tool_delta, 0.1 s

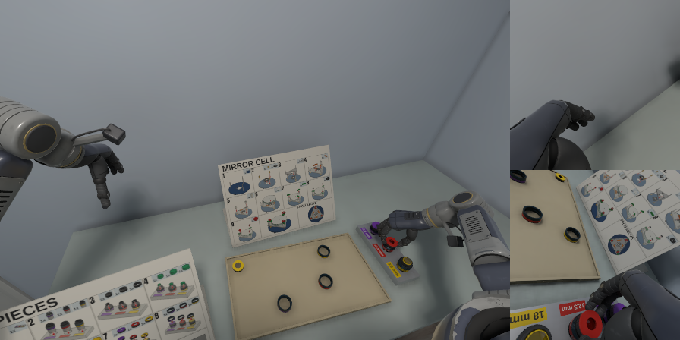R 453 648 428, 0 100 -1, -88 0 47, 29, tips 15 22 125, 24 66 126, 6 67 125, -10 43 56, -22 41 51. L -332 353 382, 0 100 0, 24 0 -97, 96, tips 15 12 123, 21 -106 124, 4 -106 125, -13 -107 122, -28 -104 102. Base. Camera 717, 0 63 78, 100 0 0

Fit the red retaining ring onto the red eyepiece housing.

R499499504500500500485t502517496i499491498m500493497r500500500l501499500 L500500500500500500500 B500500500
